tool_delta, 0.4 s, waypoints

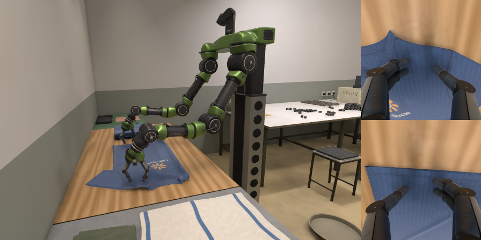R -395 490 1467, 2 100 0, 89 -1 46, 48, tips 0 -33 145, 12 32 147, -12 32 147. L -221 490 907, 2 100 0, -99 2 -11, 48, tips 0 33 146, 12 -32 147, -12 -32 146. Base. Camera 1308, -1 22 97, 100 2 0

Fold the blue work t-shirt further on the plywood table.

R501499520501500500501t500500500i500501500m500500500 L500501519500500501501t500500500i500500500m500500500 B500500500
